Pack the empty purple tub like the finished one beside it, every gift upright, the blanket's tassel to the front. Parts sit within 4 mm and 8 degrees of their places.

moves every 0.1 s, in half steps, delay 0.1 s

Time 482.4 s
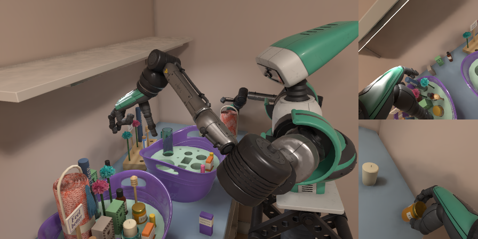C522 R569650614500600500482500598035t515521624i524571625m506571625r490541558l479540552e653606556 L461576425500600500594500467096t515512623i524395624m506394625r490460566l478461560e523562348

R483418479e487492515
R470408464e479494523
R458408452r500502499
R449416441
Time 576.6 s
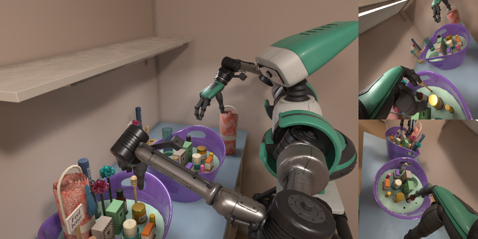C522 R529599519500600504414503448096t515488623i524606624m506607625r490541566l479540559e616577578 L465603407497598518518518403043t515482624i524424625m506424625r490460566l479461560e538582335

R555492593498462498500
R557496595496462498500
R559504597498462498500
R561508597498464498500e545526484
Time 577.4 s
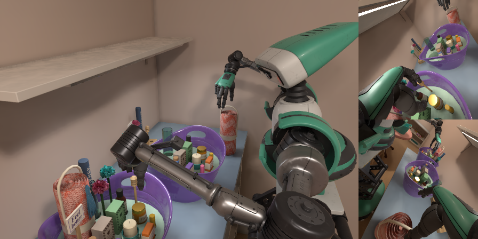C522 R551600554499600500446500416096t515488623i524606624m506607625r490541566l479540559e636588572 L465603407497598517518518403043t515482624i524424625m506424625r490460566l479461560e538583335

R520516531
R507508514500496498500
hold
R500500500
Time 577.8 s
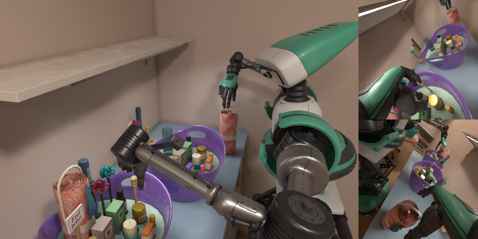C522 R556603561499600500453499412096t515488623i524606624m506607625r490541566l479540559e638589571 L465603407497598517518518403043t515482624i524424625m506424625r490460566l479461560e538582335

hold
hold
Rr500499501
Ri499500500r500497512l501498505
Ri498500500m499500500r498512541l501500525
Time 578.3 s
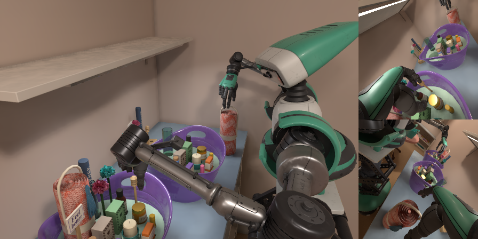C522 R556603561499600500453500412096t515488623i524606624m506607625r490540566l479540559e638589571 L465603407497598517518518403043t515482624i524424625m506424625r490460566l479461560e538582335

Ri498500500m498500500r497542554l497523546
Rr498565542l491556541
Rr499550519l491559521
Rr501525502l496544498
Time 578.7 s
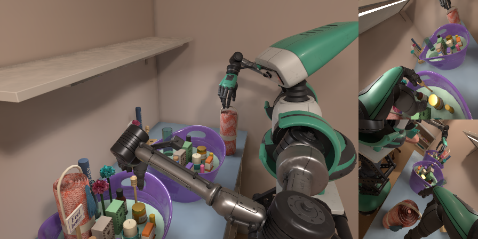C522 R556603561500600500453500412096t515488623i522606624m504607625r487574621l476558605e638589571 L465603407497598517518518403043t515482624i524424625m506424625r490460566l479461560e538582335

Rr500513498l501516495
R500502500l501509495
R498512496500504500500
R496526494500508500500
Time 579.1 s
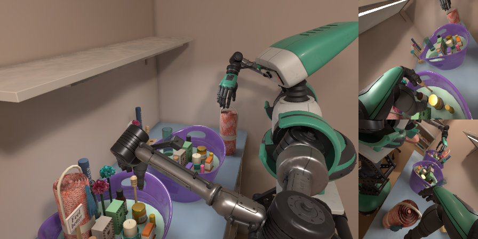C522 R556603561500600500453500412096t515488623i521606624m504607625r487605622l472601604e638589571 L465603407497598517518518403043t515482624i524424625m506424625r490460566l479461560e538582335

R496544496500508500500
R498556498
R500562500e515512489
R500558500t500508502i500497501m500497500r500497500l500498502e510512491
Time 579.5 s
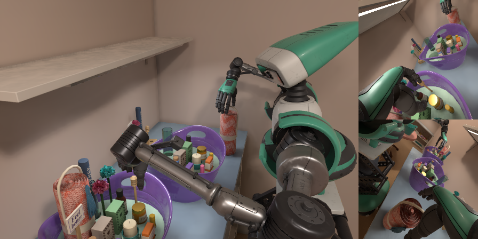C522 R555611560500600500449500414096t515488623i521606624m504607625r487607622l472605602e641590569 L465603407497598517518518403043t515482624i524424625m506424625r490460566l479461560e538582335

R500548500t500514502i500492501m500491500r500491500l500494504
R502532500t500516501i500489501m500488500r500488500l500491505
R502518500t500512500i500496501m500488500r500489500l501491505
R500508500t500498500i500502500m500488500r500489500l501491504
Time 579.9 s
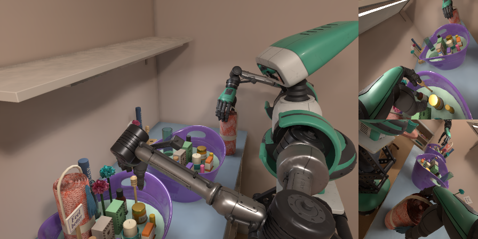C522 R555621561500600500449500414088t514496624i521600625m504599625r487599622l472600605e644592568 L465603407497598517518518403043t515482624i524424625m506424625r490460566l479461560e538582335

Rt501505501i500495501m500499500r500497500l500497501
Rt501512501i499488501
Rt501523501i499488501m500501500
Rt501522501i500493501m500497500
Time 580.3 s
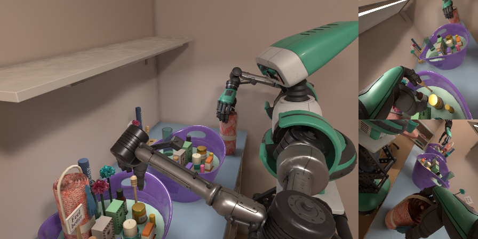C522 R555622560500600500449500414085t515497624i521597625m504596625r487591622l473591609e644592567 L465603406497598517518518403043t515482624i524424625m506424625r490460566l479461560e538582335

Rt501522501i500492501m500494500r500499500l500502499
R500500500500500500500t501520500i500491501
Rt501518500i500490501m500494500
Rr500499500
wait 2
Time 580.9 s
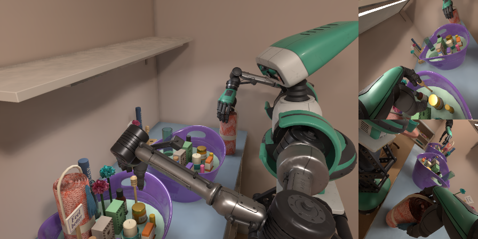C522 R555622561500600501449500414075t514504625i521595625m504594625r487591622l473589609e644592567 L465603407497598517518518403043t515482624i524424625m506424625r490460566l479461560e538582335

Rt501517500i500489501m500493500r500497500l499501500
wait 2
R500488500
R500478500t500515499i500490500m500493500r500499500
R500472500
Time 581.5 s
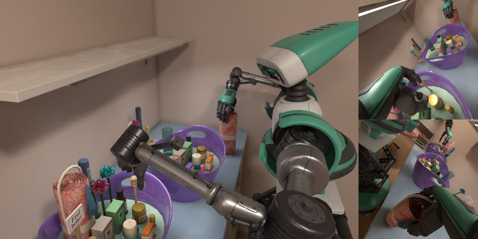C522 R555620561500600500449500414070t515507625i521592626m504592625r487588622l472590609e643592568 L465603407497598517518518403043t515482624i524424625m506424625r490460566l479461560e538582335

R500476500
R500484500t501516498i500490500m500493499r500498500l500498500
R500492500
Rt501516498i500489500m500492499r500497500l500497500
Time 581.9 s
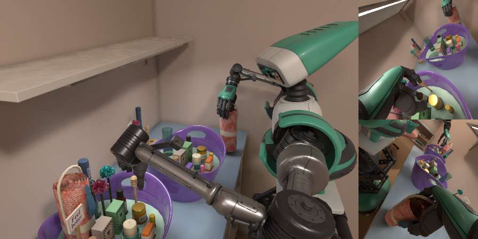C522 R555617561500600500449500414067t514509625i521591625m505590625r488587622l473589609e643591568 L465603407497598517518518403043t515482624i524424625m506424625r490460566l479461560e538582335

hold
hold
R500478498500502500500
R500452498500506500500
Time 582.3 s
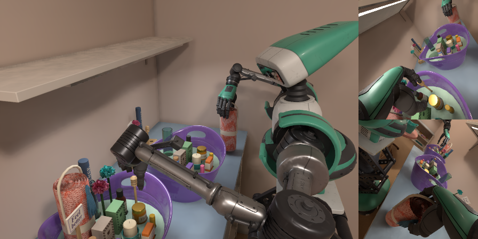C522 R555617561500600500449500414063t515510624i521589625m505589625r488584622l473586609e643591568 L465603407497598517518518403043t515482624i524424625m506424625r490460566l479461560e538582335

R496422496500514500500t500517499i500489500m499491500r500497500l500497500
R494404492500520500500
R489392485500524500500
R485390481500526500500
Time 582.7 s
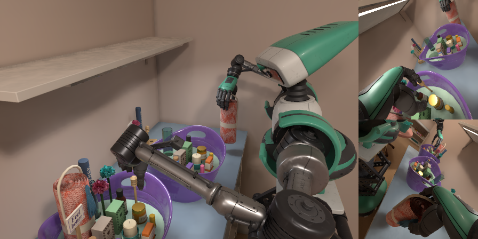C522 R555603560500600500442500419060t515511624i521587625m504587626r488582622l473583609e640589570 L465603407497598517518518403043t515482624i524424625m506424625r490460566l479461560e538582335

R477392471500528500500
R472398463500530500500
R462408450498532500500
R455418440498534502500
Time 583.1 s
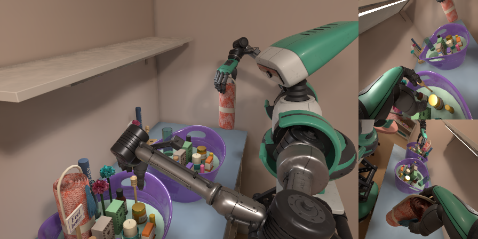C522 R550582555500600501427501431058t514513625i521586626m504586626r488582622l472583609e632584574 L465603407497598517518518403043t515482624i524424625m506424625r490460566l479461560e538582335

R448432427500536502500
R444444419500536500500t500517498i501490500m500493499r500497500l500498500e433452511
R442458413500536500500e430442504
R445466409500538502500
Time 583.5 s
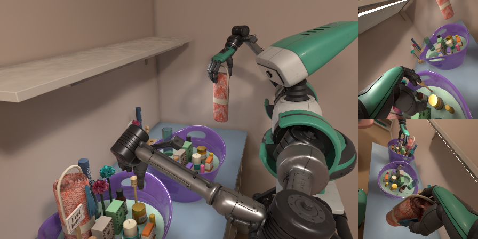C522 R540568541500600501413500451057t514513625i521585626m504585626r488581622l472583609e618575578 L465603407497598517518518403043t515482624i524424625m506424625r490460566l479461560e538582335

R445478403500538502500
R447484401498538502500
R447488401498538502500e421434476
R445494403498538502500e422428464
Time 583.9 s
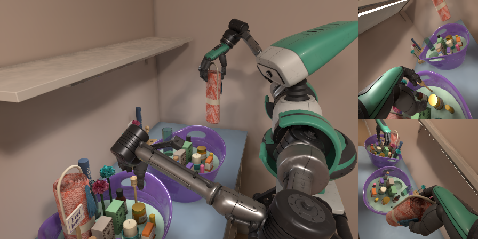C522 R529563522500600501403500475055t514514625i521584626m505584626r488580622l472581609e603562576 L465603407497598517518518403043t515482624i524424625m506424625r490460566l479461560e538582335

R439500407500536502500e418428454
R430504414500536502500e415434446
R420508424500536502500t501516497i500491499m499494499r500498499e413442438
R411510433498534502500e415452432
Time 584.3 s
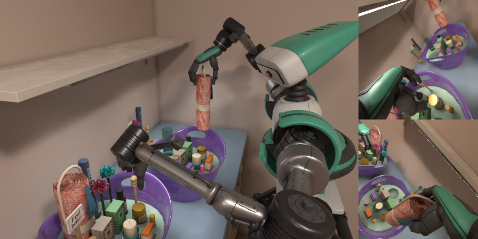C522 R515562501499600502400499504055t514514625i521584626m505584626r488580622l472581609e581545564 L465603407497598517518518403043t515482624i524424625m506424625r490460566l479461560e538582335

R405514445498532500500e421462430
R400518453498530500500e426470426
R398524461500530502500
R400530467500528502500
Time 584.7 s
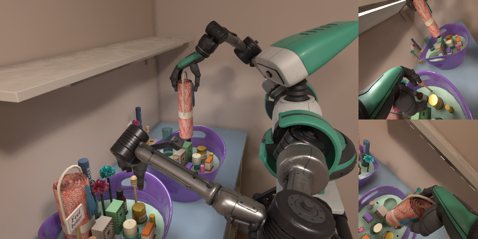C522 R498565491500600501403500523054t514515624i521584625m504584625r488579621l472581609e569540553 L465603407497598517518518403043t515482624i524424625m506424625r490460566l479461560e538582335

R413542474500522502500
R431556482500518502500
R458574492500512502500
R482584499e482524503
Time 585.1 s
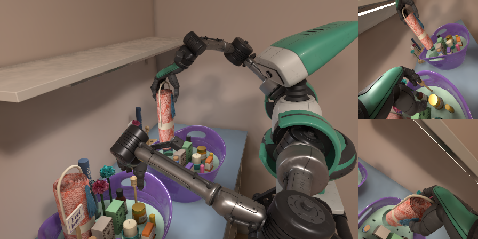C522 R480574484500600502408499539053t514515624i521583625m504583625r488579621l472581609e557540540 L465603406497598517518518403043t515482624i524424625m506424625r490460566l479461560e538582335

R498572502e492518510
R502550504
R502524502
R500508500500502500500
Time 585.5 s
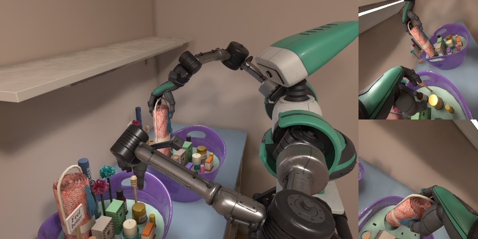C522 R478588484499600502409498541053t514515624i521583625m504583625r488579621l472581609e554544541 L465603407497598517518518403043t515482624i524424625m506424625r490460566l479461560e538582335

hold
hold
hold
hold
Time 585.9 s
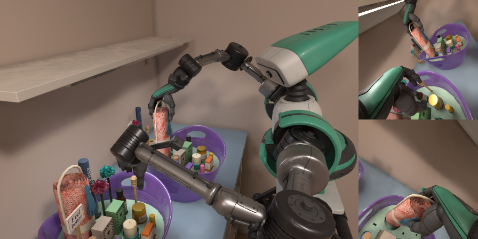C522 R477589484499600502409498542053t514515624i521583625m504583625r488579621l472581609e553545541 L465603406497598517518518403043t515482624i524424625m506424625r490460566l479461560e538582335

R504504500500502502500
R506510500502502504500
R506516500
R504518502
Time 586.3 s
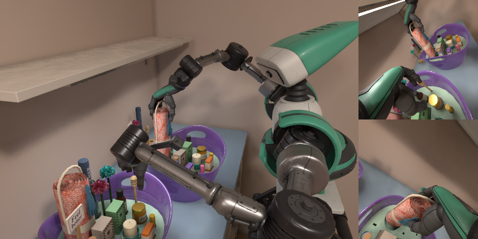C522 R478591484498600502410497543053t514515624i521583625m504583625r488579621l472581609e554545541 L465603407497598517518518403043t515482624i524424625m506424625r490460566l479461560e538582335

R502520502
R500522500
R500530500
R500538500
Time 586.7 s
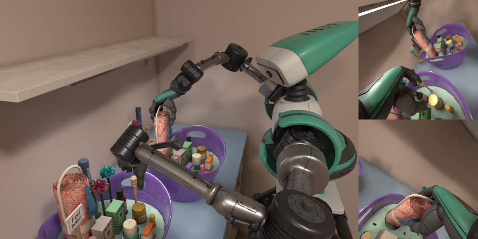C522 R478595485497600503410497543053t514515624i521583625m504583625r488579621l472581609e553546542 L465603407497598517518518403043t515482624i524424625m506424625r490460566l479461560e538582335

R502534500
R500522500e496504498
Re500496496
hold
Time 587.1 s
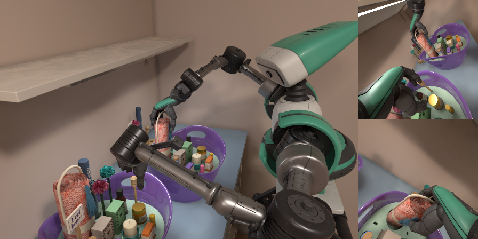C522 R478602485497600503410497543053t514515624i521583625m504583625r488579621l472581609e552548543 L465603407497598517518518403043t515482624i524424625m506424625r490460566l479461560e538582335

hold
R502498500
hold
R502498502500496500500
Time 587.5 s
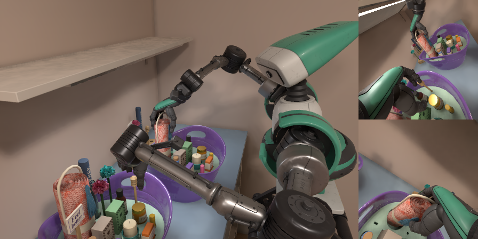C522 R478602485497600503410497543053t514515624i521583625m504583625r488579621l472581609e552548543 L465603407497598517518518403043t515482624i524424625m506424625r490460566l479461560e538582335

R502498502500488500500
R502498500500486500500
R500498500
hold
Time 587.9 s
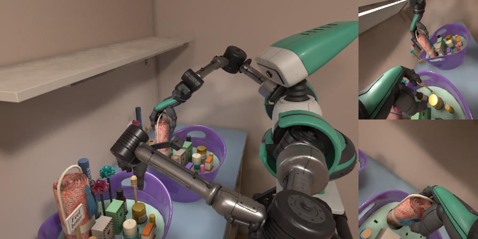C522 R478602485497600503407497537053t514515624i521583625m504583625r488579621l472581609e553548544 L465603407497598517518518403043t515482624i524424625m506424625r490460566l479461560e538582335

hold
hold
R502502500t502514498i501493499r500499501
R502506500t501510499i501495500m499496500
Rt500503500i500498500m500499500r500499500
